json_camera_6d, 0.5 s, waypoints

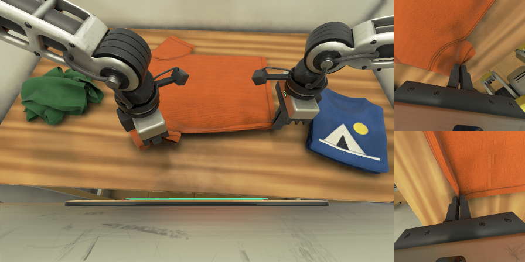R 207 -20 464, -1 54 84, 4 -84 54, 5. L -96 13 417, 0 50 87, 44 78 -45, 5. Base. Head 0 63. Camera 1243, 0 -45 -89
{"right": {"position": [0.207, -0.020, 0.464], "rotation": [-0.999, -0.036, 0.016, 0.039, -0.842, 0.537], "gripper": 0.005}, "left": {"position": [-0.096, 0.013, 0.417], "rotation": [0.899, -0.379, 0.218, 0.437, 0.778, -0.452], "gripper": 0.005}, "base": [0.000, 0.000, 0.000], "head": [0.000, 1.101]}

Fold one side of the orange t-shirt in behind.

{"right": {"position": [0.208, -0.041, 0.459], "rotation": [-0.999, -0.034, 0.018, 0.038, -0.799, 0.600], "gripper": 0.006}, "left": {"position": [-0.095, -0.039, 0.408], "rotation": [0.964, -0.222, 0.143, 0.264, 0.809, -0.525], "gripper": 0.007}, "base": [0.000, 0.000, 0.000], "head": [0.000, 1.101]}
